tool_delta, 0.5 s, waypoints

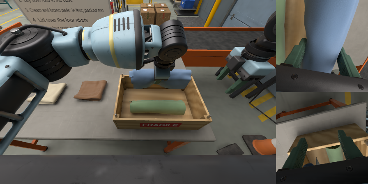R 343 290 260, 0 100 -1, -2 -1 -100, 60. L 84 315 332, 1 92 39, 1 -39 92, 56. Base. Head 0 53. Camera 479, 0 80 60, 100 0 0

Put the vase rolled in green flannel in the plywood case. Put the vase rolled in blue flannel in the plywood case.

R500500500 L499487533492500500494 B500500500
